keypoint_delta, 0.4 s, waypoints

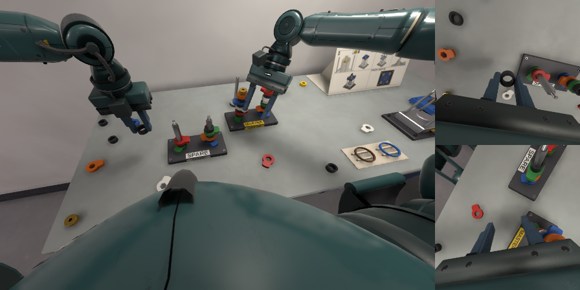R 119 303 360, -27 90 -34, -80 -1 60, 54. L -215 299 284, 0 100 0, 98 0 20, 29. Base. Head -11 53. Camera 426, 0 80 60, 100 0 0

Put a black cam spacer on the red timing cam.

R645518494506511522519512537 L585459512474499497531500508 B500500500 E500499
